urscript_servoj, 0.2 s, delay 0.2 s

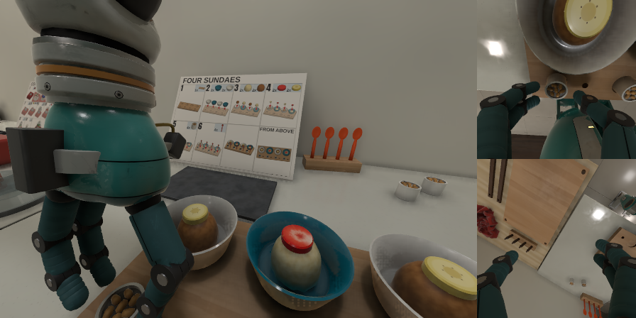R joints 62 135 -38 114 -62 89 70, 271 -503 346, 20 -17 -97, -47 85 -25, 112, tips 0 -65 145, 12 64 147, -12 63 147. L joints 94 64 -91 136 -81 73 -3, 247 153 67, -22 0 -98, 0 -100 0, 48, tips 0 33 146, 12 -32 147, -12 -32 146. Torso joints 487. Base. Head 19 22. Camera 196 31 221, 88 31 -37, 33 -94 0
servoj([1.0821, 2.3546, -0.6622, 1.9881, -1.0797, 1.5590, 1.2270]) # right
rq_move(28) # right
set_thumb([0.000, -0.065, 0.145]) # right
set_index([0.012, 0.064, 0.147]) # right
set_middle([-0.012, 0.063, 0.147]) # right
servoj([1.6340, 1.1153, -1.5803, 2.3710, -1.4085, 1.2698, -0.0480]) # left
rq_move(158) # left
set_thumb([0.000, 0.033, 0.146]) # left
set_index([0.012, -0.032, 0.147]) # left
set_middle([-0.012, -0.032, 0.146]) # left
set_torso([0.487])
set_base([0.000, 0.000, 0.0000])
set_head([0.3362, 0.3841])

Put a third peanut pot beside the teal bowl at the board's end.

servoj([1.0831, 2.3555, -0.6617, 1.9877, -1.0790, 1.5593, 1.2266]) # right
rq_move(27) # right
set_middle([-0.012, 0.064, 0.147]) # right
servoj([1.7083, 1.2716, -1.5240, 2.3405, -1.3022, 1.3624, -0.3318]) # left
rq_move(155) # left
set_thumb([0.000, 0.034, 0.146]) # left
set_index([0.012, -0.033, 0.147]) # left
set_middle([-0.012, -0.033, 0.147]) # left
set_head([0.3348, 0.3841])
